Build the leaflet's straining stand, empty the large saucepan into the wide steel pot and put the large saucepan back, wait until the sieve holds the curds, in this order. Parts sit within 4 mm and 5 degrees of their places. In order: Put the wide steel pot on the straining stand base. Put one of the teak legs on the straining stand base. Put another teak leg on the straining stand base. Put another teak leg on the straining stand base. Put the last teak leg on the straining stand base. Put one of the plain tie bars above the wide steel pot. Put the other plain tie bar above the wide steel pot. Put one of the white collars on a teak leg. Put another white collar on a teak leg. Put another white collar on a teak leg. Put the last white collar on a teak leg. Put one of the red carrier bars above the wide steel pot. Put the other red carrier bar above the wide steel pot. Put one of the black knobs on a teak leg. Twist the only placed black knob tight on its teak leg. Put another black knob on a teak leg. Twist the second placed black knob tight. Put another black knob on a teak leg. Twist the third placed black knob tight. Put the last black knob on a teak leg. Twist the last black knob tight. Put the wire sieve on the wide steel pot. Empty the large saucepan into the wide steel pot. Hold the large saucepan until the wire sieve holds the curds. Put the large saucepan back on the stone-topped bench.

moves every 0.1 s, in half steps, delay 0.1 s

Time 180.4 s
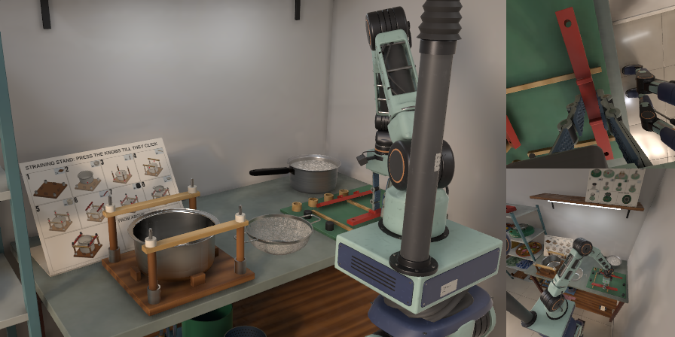C518 R598654639500600500559500419023e577517585

R474402485499492502500
R454412475498488499500
R435426465498484499500
R419446456498480499500
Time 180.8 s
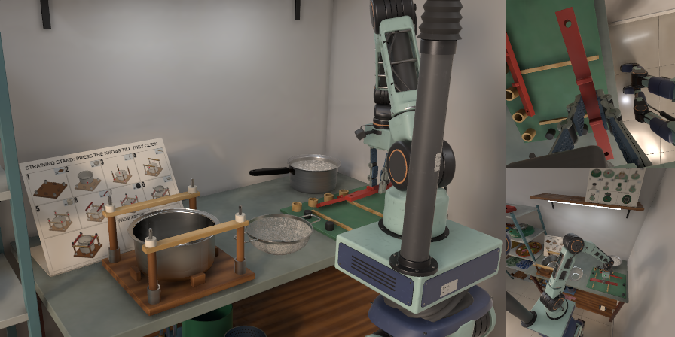C518 R593634636500600500563501423023e575506571

R410464451498478499500
R407478450500476500500
R406484451499476502500
R407484450497476501500
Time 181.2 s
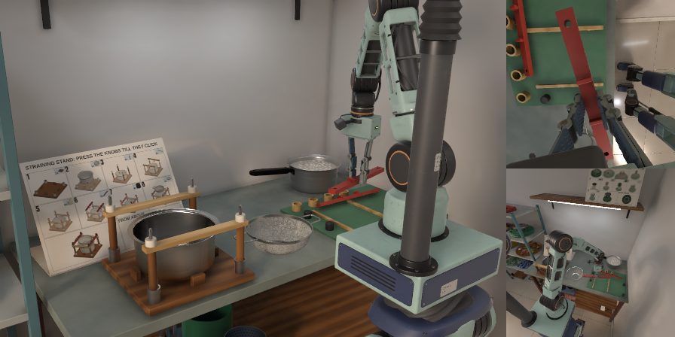C518 R574625626501600501575500434023e572500557

R407484450497476501500
R405486449499476502500
R405484449499474502500
R405484449500474500500
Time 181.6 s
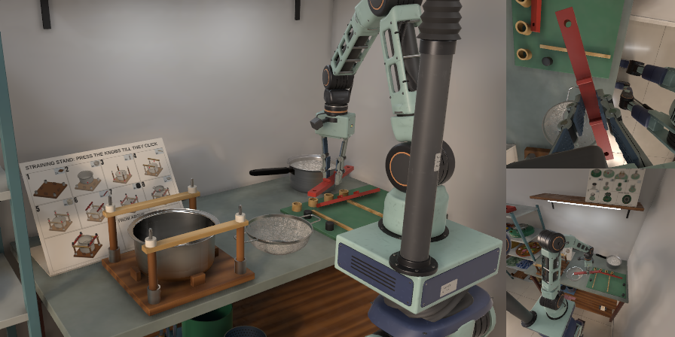C518 R553622615501600500586500449023e571497548

R405484449500476500500
R407486450499476502500
R407484450499476502500
R407484450497476501500
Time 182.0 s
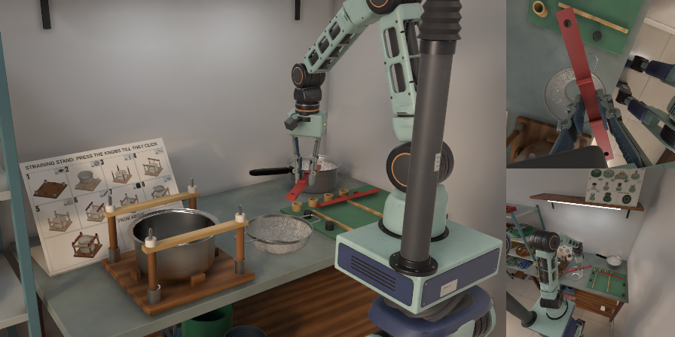C518 R533618604501600501594499466023e569496543

R407484450500476500500
R405484449499476502500
R405484449499476502500
R405486449499476502500
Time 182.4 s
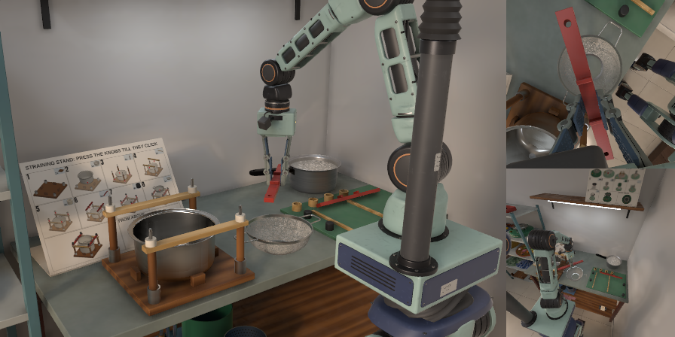C518 R512615594501600501599499483023e564497541

R405486449500476500500
R405484449500474500500
R405484449499474502500
R407484450499476502500
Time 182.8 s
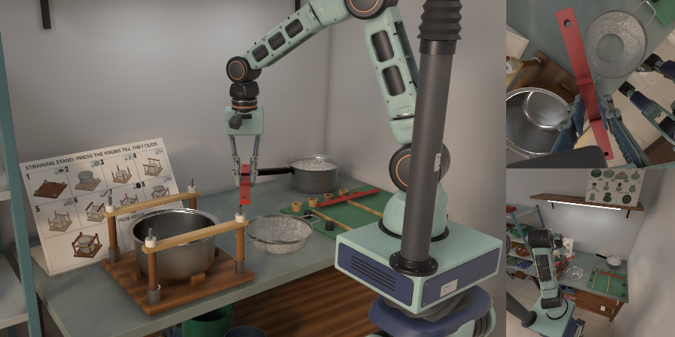C518 R491612583501600501600499502023e556499541

R407486450500476500500
R407486450500476500500
R407484450499476502500
R407484450499476502500
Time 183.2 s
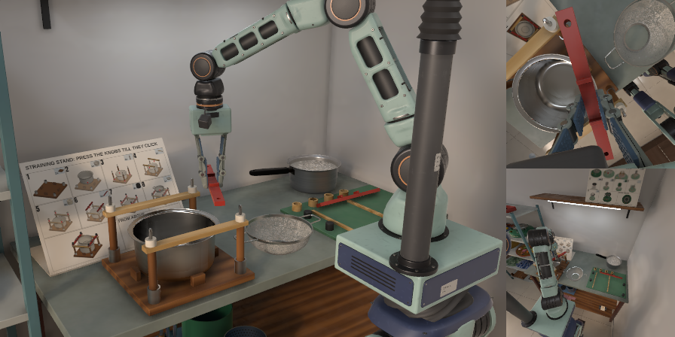C518 R471608572502600501598498520023e545504542

R405484449499476502500
R405486449500476500500
R405486449502474501500
R405494449501474503500
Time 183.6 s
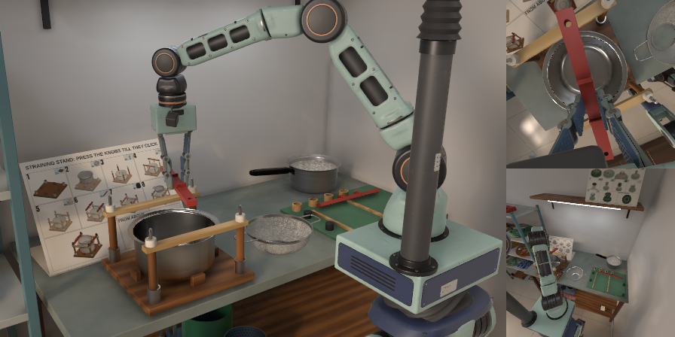C518 R450605561502600501593498537023e532512541

R409504450499476502500
R421524457499480502500
R440542468501484503500
R464542482
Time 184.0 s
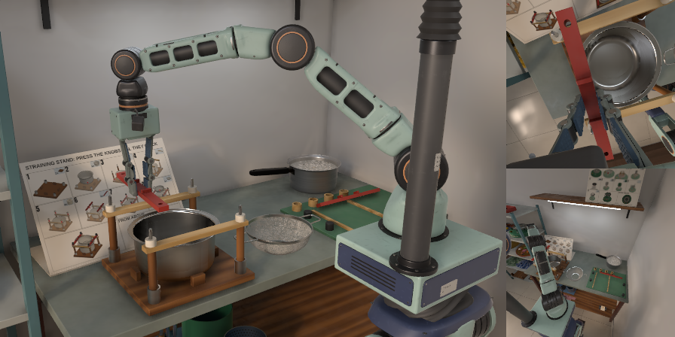C518 R431606551502600501585498553023e516526539

R485534495499496502500
R497518501
hold
R500498500
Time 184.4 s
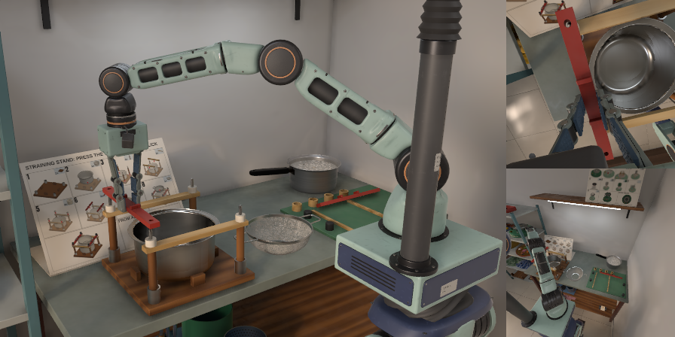C518 R426614549501600501582498557023e512532538

hold
hold
R497502501499502502500
R496506503
R498508504499500502500
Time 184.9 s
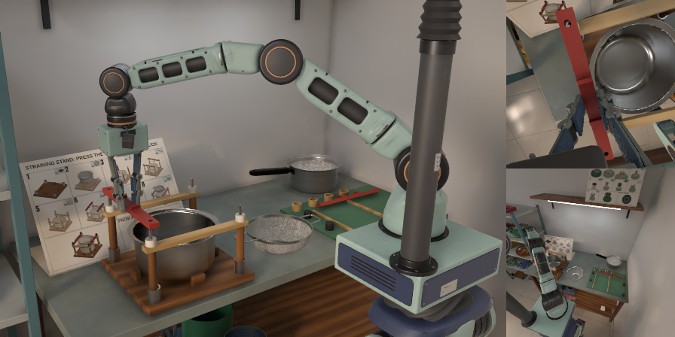C518 R426614549500600501582499557023e512532538

R499508502499500502500
R498508499
R500510500
R500512500
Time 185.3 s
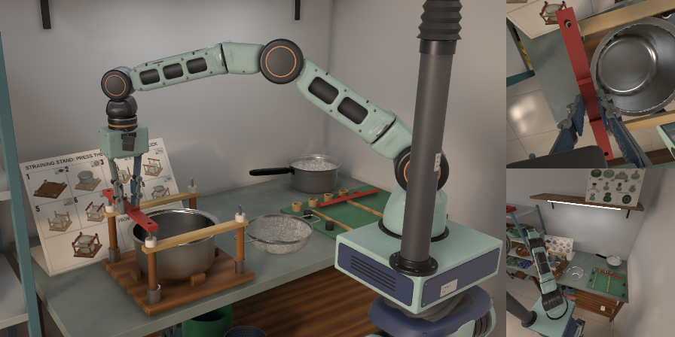C518 R425615549499600500583501556023e512532539

R500510500
R500510500
R500510500
R500510500
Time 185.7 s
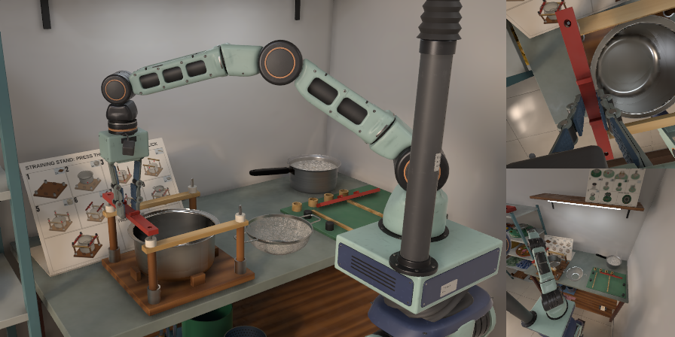C518 R426618549499600500583500556023e512532539

R500508500
R500510500
R500510500
R500510500
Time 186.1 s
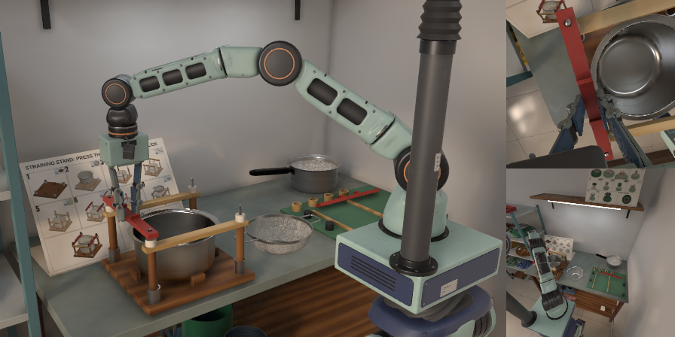C518 R425620549499600500583500556023e512533539

R500508500
R500506500
hold
hold
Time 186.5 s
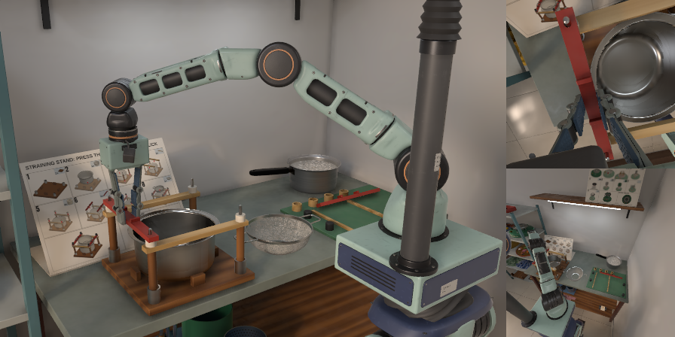C518 R425622549500600500583500556023e511533539

hold
R500502500502500501516
hold
hold
hold
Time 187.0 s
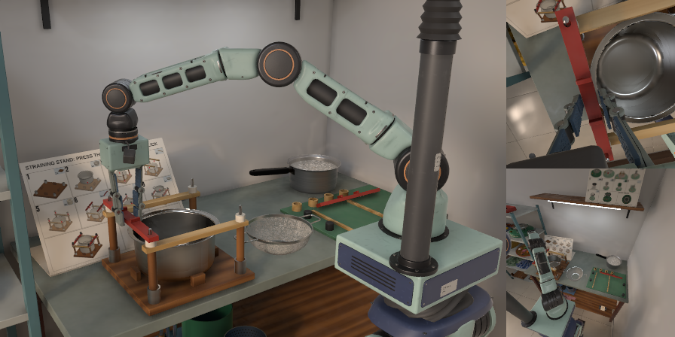C518 R425622549499600501583500556036e511533539

hold
hold
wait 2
R500482500
R503466504
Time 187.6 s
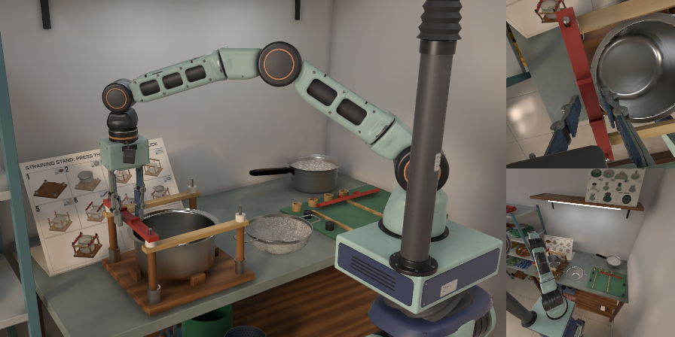C518 R426622549499600501583500556039e511533539

R522458520500492500500
R546466538498482499500
R567484558498478499500
R577504569500478500500
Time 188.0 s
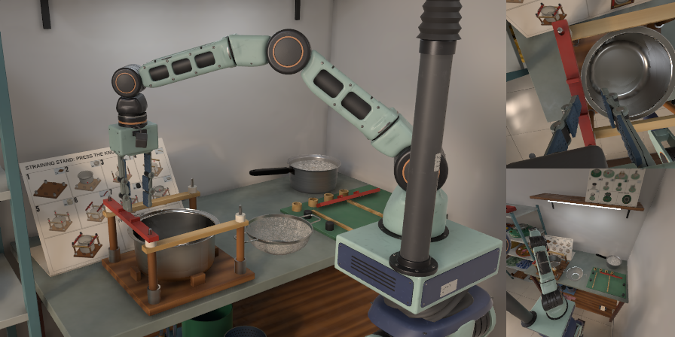C518 R432614555499600500577501563039e516527541

R583514572500478500500
R583518572501478498500
R583520572501478498500
R581520571501478498500
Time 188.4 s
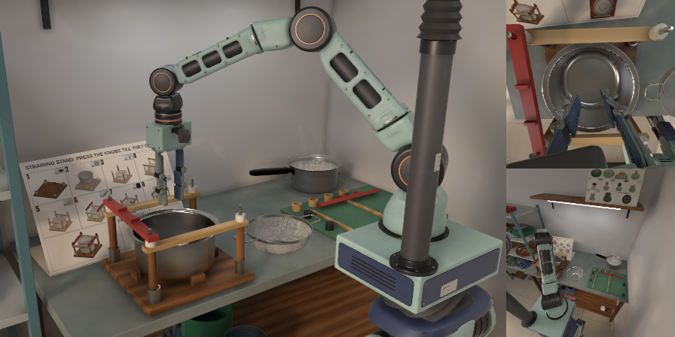C518 R450617570499600501566500575039e529516548

R583518572498480499500
R583518572498480499503
R583520572501480498500
R583520572501478498500
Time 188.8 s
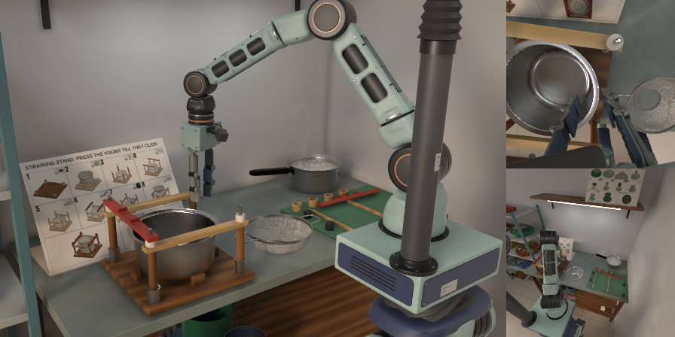C518 R468621585499600500553501585042e539511554

R581518571501478498500
R582518574501478498500
R581520571501478498500
R581520571500480500500
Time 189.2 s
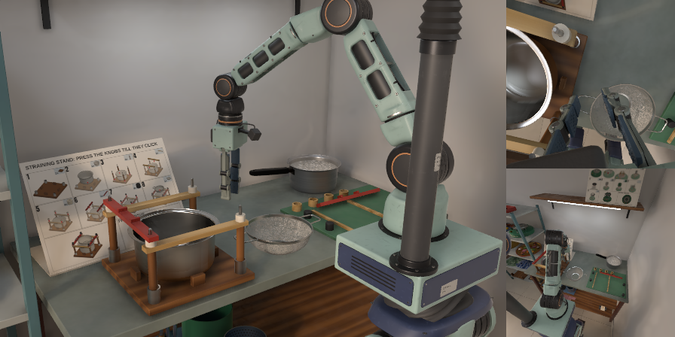C518 R486626601499600500538500592042e548509560

R583520572500480500500
R582518574500478500500
R583520572501478498500
R581520571501478498500
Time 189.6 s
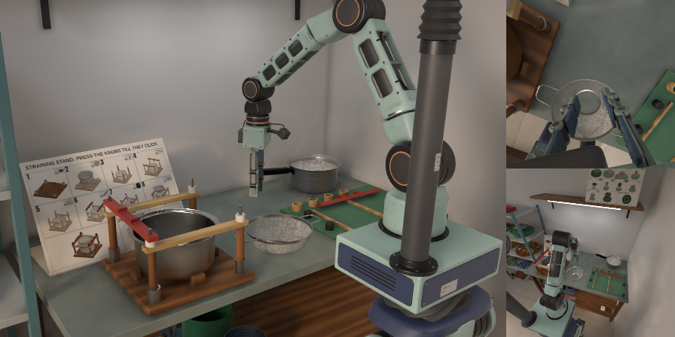C518 R504630616499600499523501597042e556509567

R583520572501478498500
R583518572502480501500
R583518572502480501500
R583520572501478498500
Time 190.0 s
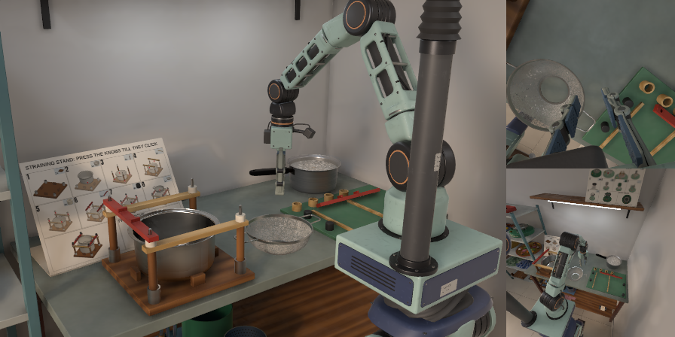C518 R522634631499600500507501600042e564511574

R581520571501478498500
R581518571501480498503
R583518572500480500500
R583520572502478501500
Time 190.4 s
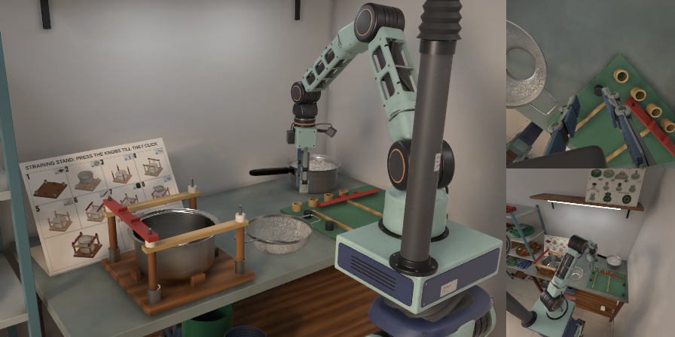C518 R540638647500600499491501600045e572516583

R581520571503478499500
R582518569501478498500
R581520571500478500500
R583520572502478501500
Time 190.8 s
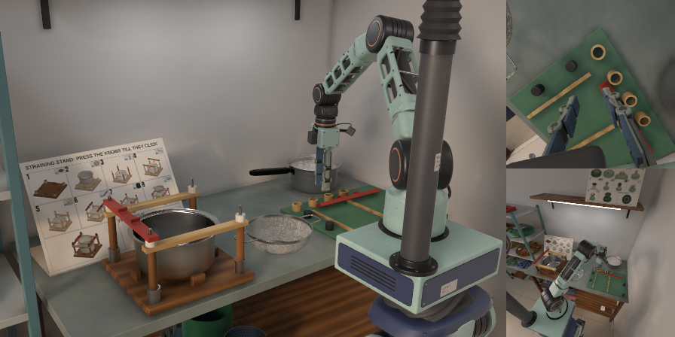C518 R558642662500600499474501597045e581523592

R581520571503480499500
R581518571501480498500
R582520574501478498500
R579520570502478501500
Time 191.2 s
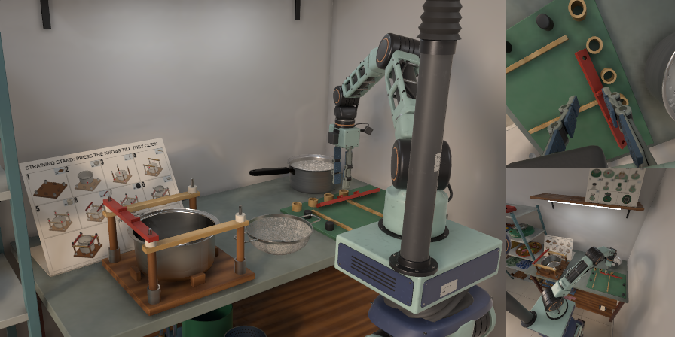C518 R576647678500600499460501591045e590535601

R572518562502482501500
R564514556503484499500
R548512544503486499500
R532508529503490499500
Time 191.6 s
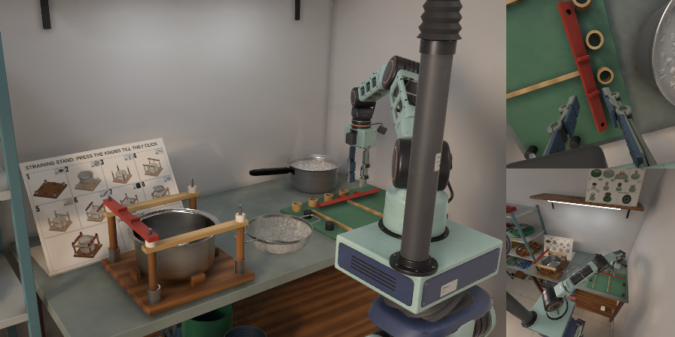C518 R592650690500600499447501585045e596550608

R517504515
hold
hold
hold
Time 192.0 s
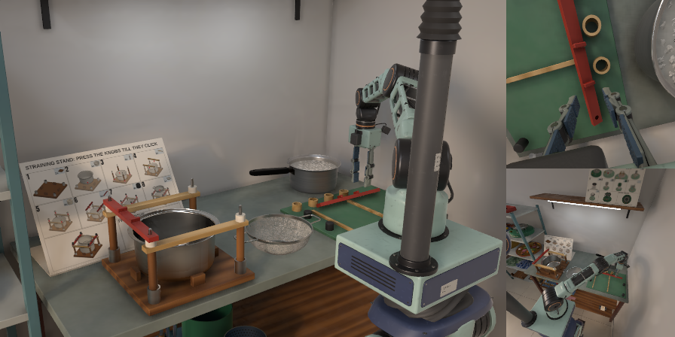C518 R595651693500600500445500583045e598555609

R501514503
R502528505
R502540505
R501542503
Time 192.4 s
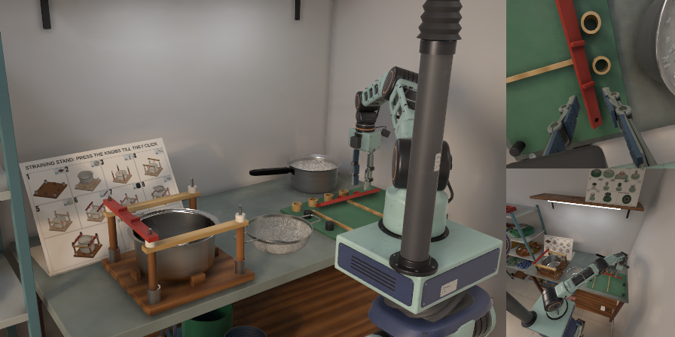C518 R595655694500600500445500583045e597557610

R500536500
R500526500
R500514500
hold
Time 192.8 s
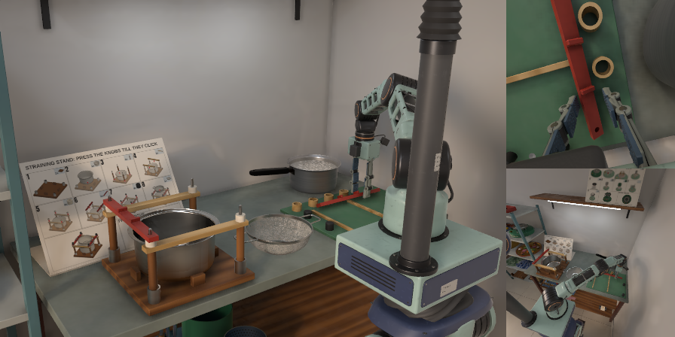C518 R595662694500600500445500584045e597562611

hold
R500498500501500498460
R500500500501500498460
R500500500500500500460
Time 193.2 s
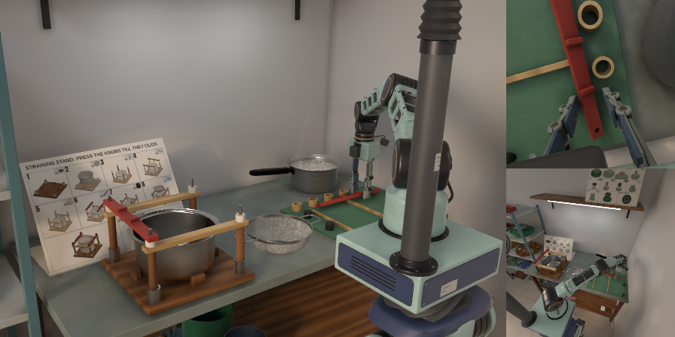C518 R595662694501600500445500583042e597562611

R500500500500500500463
R500500500
hold
hold
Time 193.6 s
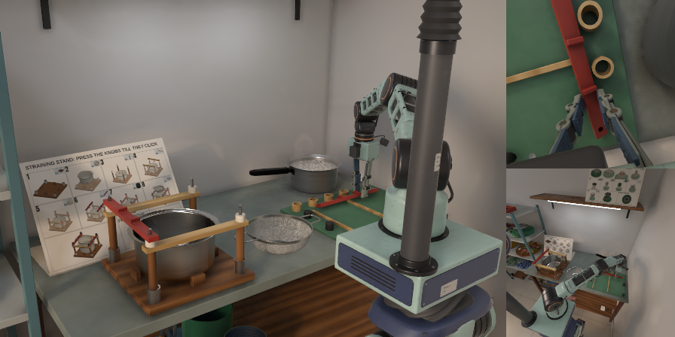C518 R595662694501600501445500584025e597561611

hold
R500484500
R497464496500502500500
R486446484502510501500
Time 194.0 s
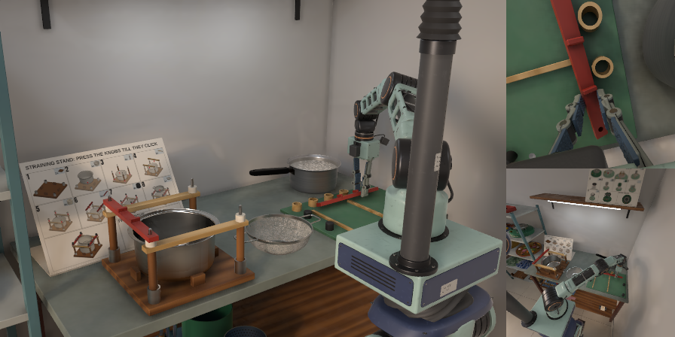C518 R595660694501600501445500584025e597561611

R469438467504518500500
R451444445507524499500
R437456429507528499500
R432468422505528498500
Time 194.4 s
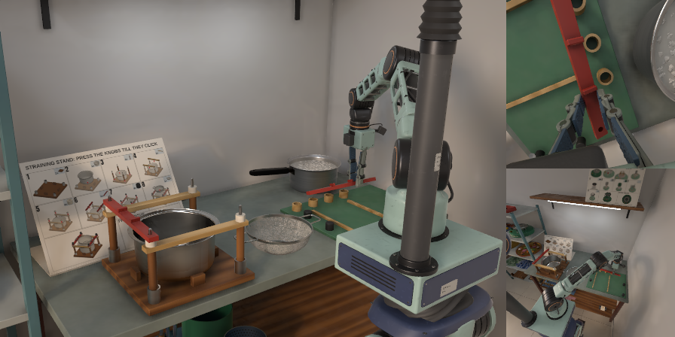C518 R587648685502600505458496591025e595543605

R428472420505526498500
R428474420505526498500
R428472420505526498500
R430472421505526498500
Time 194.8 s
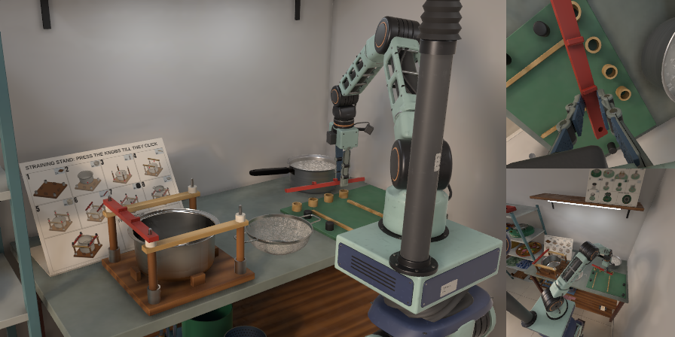C518 R571642668505599511477491597025e586524592

R430474421507526499500
R428474420507526499500
R428472420505528498500
R428472420505528498500
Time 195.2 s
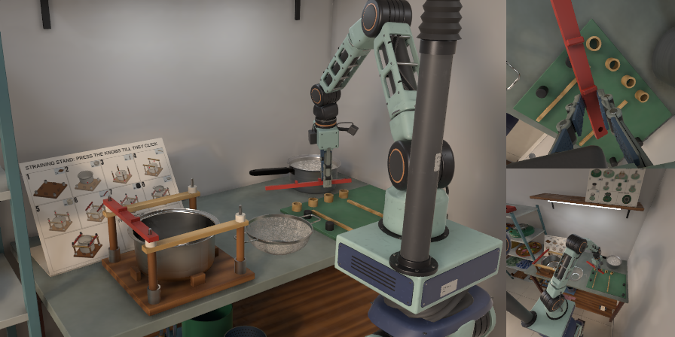C518 R556636651508598516496485599025e575512579

R428474420507526499500
R428472420507526499500
R428472420507528499500
R429474423505528498500
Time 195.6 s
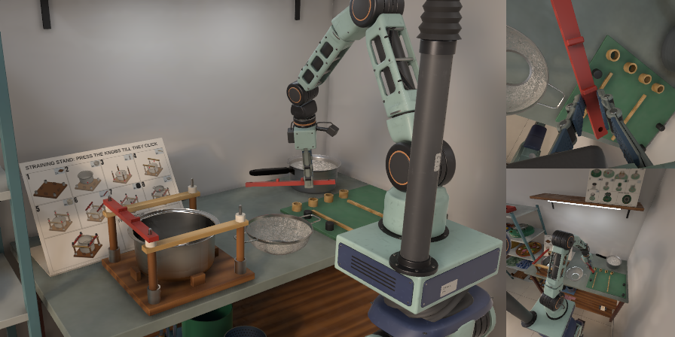C518 R540630634513597520515479596025e565505565

R429474423505526498500
R428474420507526499500
R428472420507526499500
R428472420507528499500
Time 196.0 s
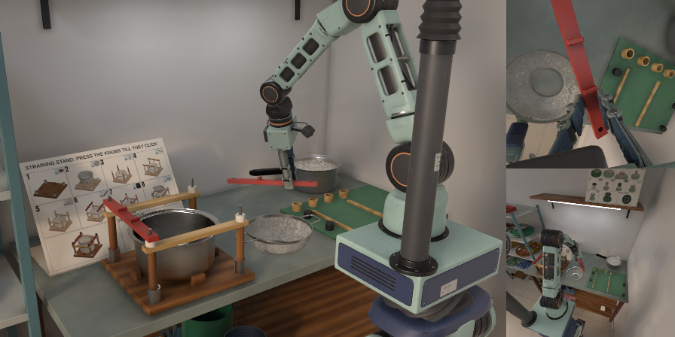C518 R524624617518596522533473590025e559502554

R427472422507528499500
R428474420507526499500
R428474420507526499500
R428474420507526499500
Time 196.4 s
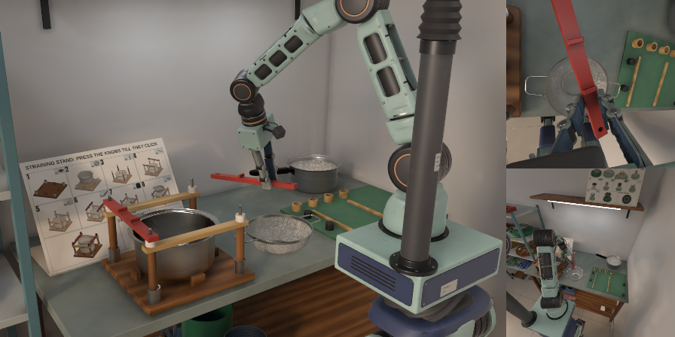C518 R508618600524594524550467580025e554501546

R430474421507528499500
R430476421507528499500
R430478421507526499500
R433484424507526499500
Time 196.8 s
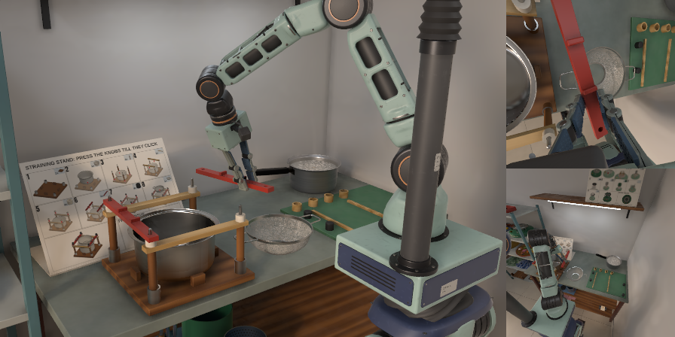C518 R493613583530592524565462566025e545504542

R442494433507526499500
R461506456504520500500
R479514479503512499500
R493512492502506501500
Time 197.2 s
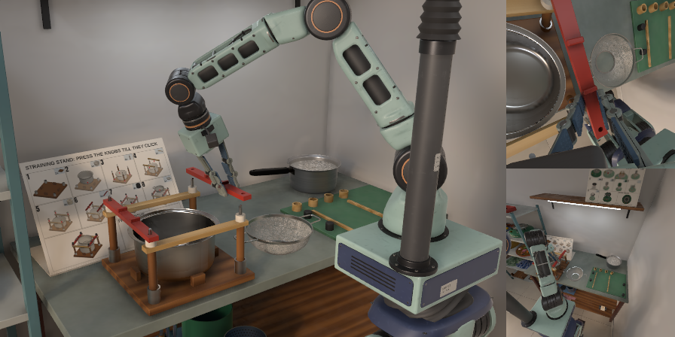C518 R482612571535591523574459553025e536509538

hold
hold
hold
hold
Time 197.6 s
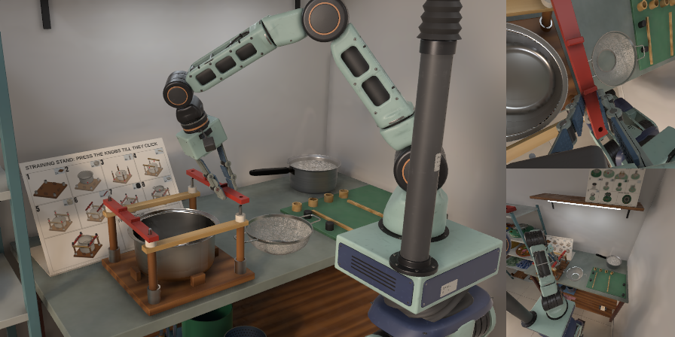C518 R482613570535591523575459551025e534510538

R498504499
R497506496503500499500
R497508496
R498510499
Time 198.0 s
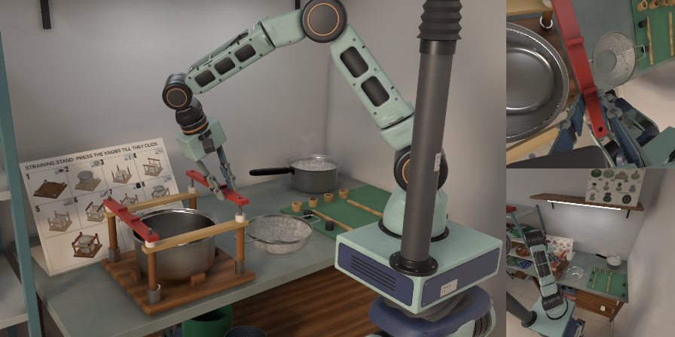C518 R481614570535591523575458551025e533510538

R500510500
R500510500
R500510500
R500510500
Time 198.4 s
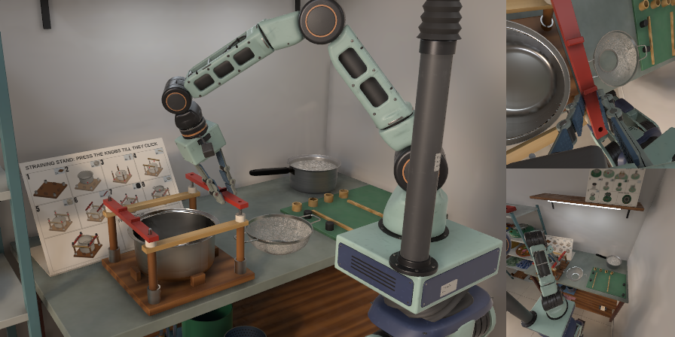C518 R481616570535591524575458551025e532511538

R500510500
R500510500
R500510500
R500510500
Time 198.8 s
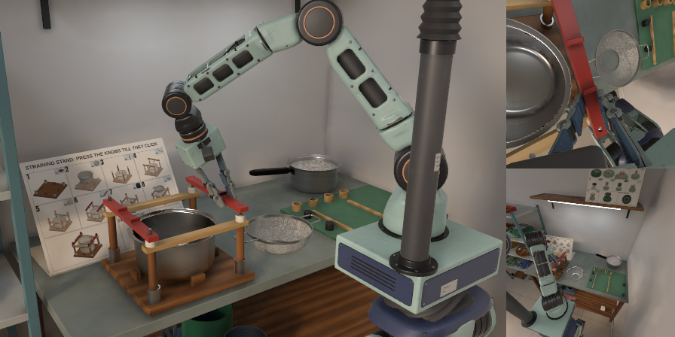C518 R481619570535591524575458551025e531512538

R500510500
R500510500
R500508500
R500508500
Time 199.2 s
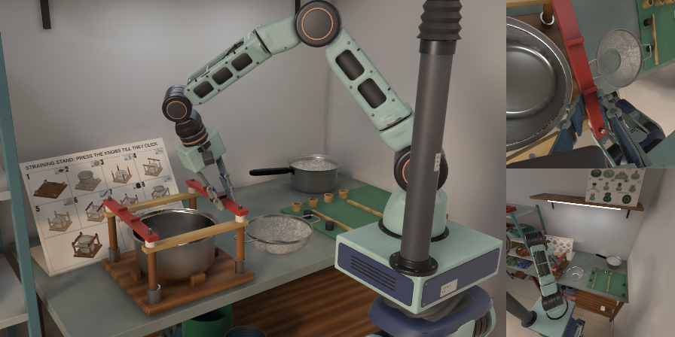C518 R481621570535591524575458551025e531512538

R499506502
hold
hold
hold
R500500500
